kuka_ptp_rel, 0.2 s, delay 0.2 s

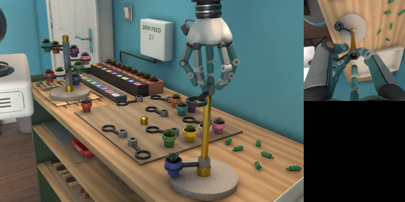R joints 14 20 105 -4 51 35, 568 -141 276, 5 -7 -100, 68 -73 8, 54, tips 0 -35 146, 20 -4 152, 20 28 146, -20 28 146, -19 -4 152. Torso joints 804. Camera 160 -844 504, 33 89 -33, 94 -35 0

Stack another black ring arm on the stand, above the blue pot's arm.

PTP_REL {A1 -1.67, A2 -0.53, A3 4.46, A4 -7.12, A5 -7.53, A6 7.60}
GRIP(53.8)
